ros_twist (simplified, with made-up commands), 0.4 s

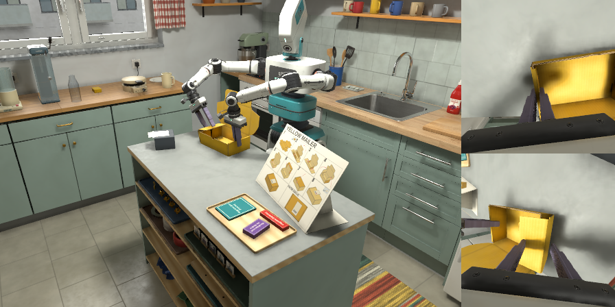R 506 -216 83, -16 54 -83, -2 -84 -54, 66. L 502 33 56, -16 0 -99, 3 -100 0, 9. Base. Camera 1634 1331 808, -58 -70 -43, -77 64 0

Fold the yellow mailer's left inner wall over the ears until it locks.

right_twist: {linear: {x: 0.003, y: 0.064, z: -0.058}, angular: {x: -0.39, y: -0.01, z: 0.04}}
right_gripper: {position: 0.062}
left_twist: {linear: {x: 0.000, y: 0.000, z: 0.000}, angular: {x: 0.00, y: 0.00, z: 0.00}}
left_gripper: {position: 0.000}
cmd_vel: {linear: {x: 0.000, y: 0.000}, angular: {z: 0.000}}
